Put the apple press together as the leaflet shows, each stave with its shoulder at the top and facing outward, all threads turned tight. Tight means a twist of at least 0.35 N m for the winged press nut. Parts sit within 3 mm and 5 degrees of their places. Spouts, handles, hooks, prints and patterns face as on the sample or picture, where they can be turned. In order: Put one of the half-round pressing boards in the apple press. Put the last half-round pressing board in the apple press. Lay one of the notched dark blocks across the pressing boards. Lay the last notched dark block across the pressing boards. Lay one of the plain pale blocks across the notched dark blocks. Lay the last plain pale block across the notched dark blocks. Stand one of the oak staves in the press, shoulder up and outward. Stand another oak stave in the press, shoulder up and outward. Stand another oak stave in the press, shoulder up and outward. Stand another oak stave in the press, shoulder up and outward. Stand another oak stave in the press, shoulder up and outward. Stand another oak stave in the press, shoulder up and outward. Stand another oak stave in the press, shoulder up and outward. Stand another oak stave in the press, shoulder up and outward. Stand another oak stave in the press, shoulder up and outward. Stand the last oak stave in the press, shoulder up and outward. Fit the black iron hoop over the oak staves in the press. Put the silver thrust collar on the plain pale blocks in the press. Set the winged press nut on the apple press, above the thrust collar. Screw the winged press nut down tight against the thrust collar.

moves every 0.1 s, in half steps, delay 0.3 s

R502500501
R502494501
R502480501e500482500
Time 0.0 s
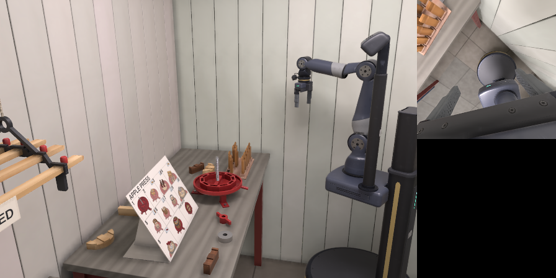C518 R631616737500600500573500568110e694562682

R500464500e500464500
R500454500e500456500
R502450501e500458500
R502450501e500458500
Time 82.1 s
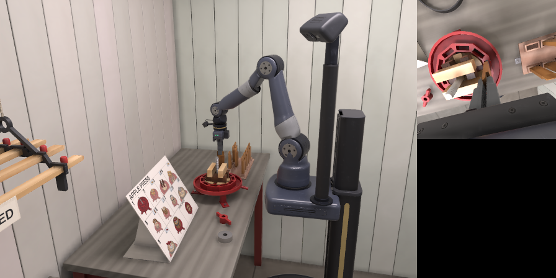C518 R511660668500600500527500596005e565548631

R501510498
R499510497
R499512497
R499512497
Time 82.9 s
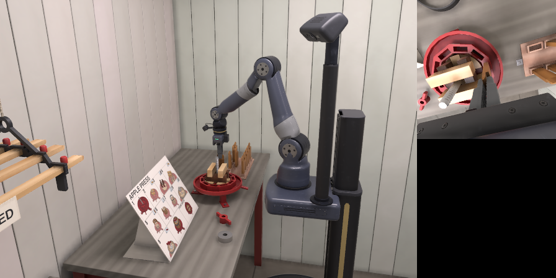C518 R511665668500600500527500596005e562549633

R499510497
R501510498
hold
hold
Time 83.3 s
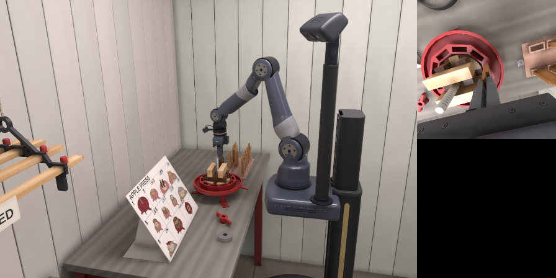C518 R511668668500600500527500596005e561550634

R499502497500500500515
hold
hold
hold
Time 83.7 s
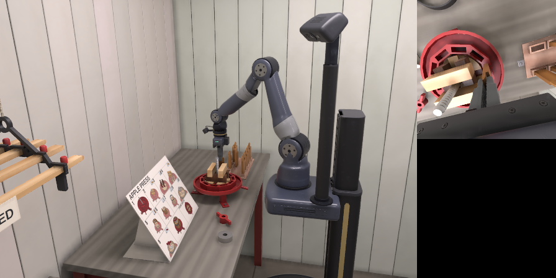C518 R511668668500600500527500596006e561550634

R501498498
R501490498
R501480498
R504468499500504500500
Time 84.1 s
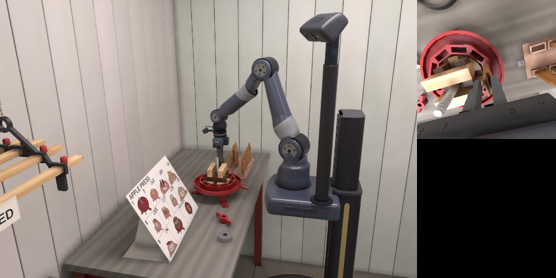C518 R511669668500600500527500596020e560550634

R509460505500510500500
R518472519500526500500
R530488534500546500500
R542506547500562500500
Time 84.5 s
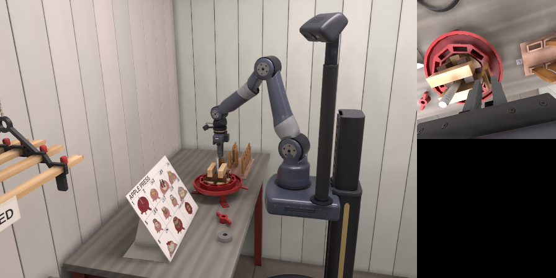C518 R511663669500600500529500596020e563549633

R550516555500570500500
R552520555501572498500
R553520558501574498500
R552520557503574499500
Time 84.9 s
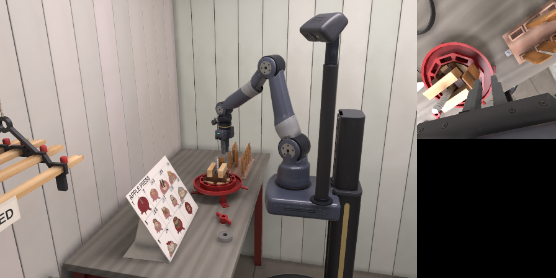C518 R519662677500600499561501579020e567548634

R553520558502576501500
R552520555500574500500
R550520555501570498500
R544524548501562498500
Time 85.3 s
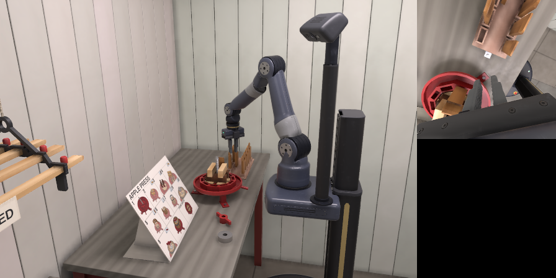C518 R530666690500600500594500534020e568550640

R537526539502552501500
R522520523502532501500
R510514508501516498500
R502508501
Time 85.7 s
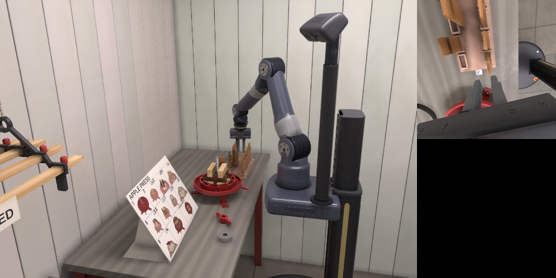C518 R540671702500600499599500484020e570552648

R500504500
R501502498
hold
hold
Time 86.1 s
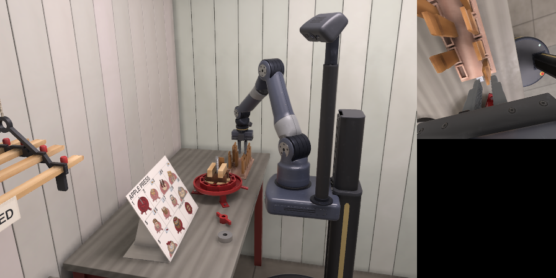C518 R542674704501600499596499473020e570554652

hold
R499508497
R498516499
R500526500
R500530500
R501528498
